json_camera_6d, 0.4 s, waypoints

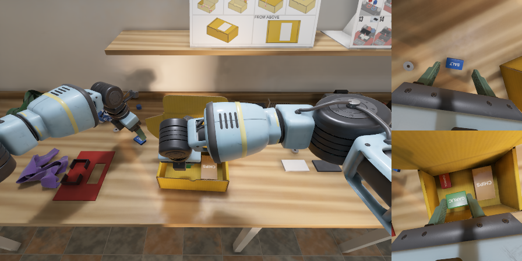R -40 100 568, 2 40 92, 100 2 -3, 47. L -240 7 705, 15 55 82, 77 46 -45, 76. Base. Head 0 46. Camera 571, 0 -70 -71
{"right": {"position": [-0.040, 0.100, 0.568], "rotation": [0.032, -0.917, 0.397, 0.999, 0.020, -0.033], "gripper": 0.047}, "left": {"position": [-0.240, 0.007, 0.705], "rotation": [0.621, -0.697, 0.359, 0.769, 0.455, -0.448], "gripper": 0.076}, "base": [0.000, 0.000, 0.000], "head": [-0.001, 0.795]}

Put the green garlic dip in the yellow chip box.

{"right": {"position": [-0.041, 0.142, 0.609], "rotation": [0.027, -0.946, 0.322, 0.999, 0.019, -0.030], "gripper": 0.042}, "left": {"position": [-0.238, 0.006, 0.705], "rotation": [0.621, -0.697, 0.359, 0.769, 0.456, -0.448], "gripper": 0.076}, "base": [0.000, 0.000, 0.000], "head": [-0.002, 0.795]}
